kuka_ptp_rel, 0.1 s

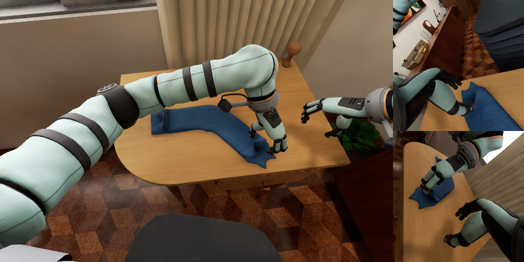R joints 50 91 -45 127 103 -52 12, 433 -243 255, -1 0 -100, 62 78 0, 47, tips 13 10 104, 18 69 105, 4 69 105. L joints 76 14 -56 85 120 -97 -22, 390 -119 218, 2 3 -100, 63 78 4, 46, tips 12 -10 104, 18 -68 105, 3 -68 105. Torso joints 196. Base. Camera 162 8 651, 48 9 -87, 14 -99 -3

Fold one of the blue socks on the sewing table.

R: PTP_REL {A1 -0.04, A2 0.03, A3 0.01, A4 -0.02, A5 0.04, A6 0.04, A7 -0.08}
L: PTP_REL {A1 -0.88, A2 -0.75, A3 -0.37, A4 -1.01, A5 -1.20, A6 0.59, A7 -1.11}
L: GRIP(45.6)
